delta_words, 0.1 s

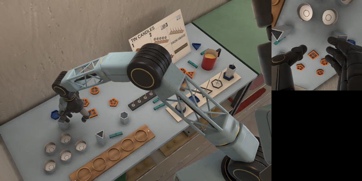R -298 1206 696, 1 100 -1, -94 1 33, 54, tips 0 -40 176, 30 37 178, 0 37 178, -30 37 178. Base. Camera 1349, 0 81 58, 100 0 0

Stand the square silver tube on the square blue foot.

R left 54 down 13 away 12 tipaway 1 ccw 1 tipleft 1 open 1t500500500i500500500m500500500r500500500
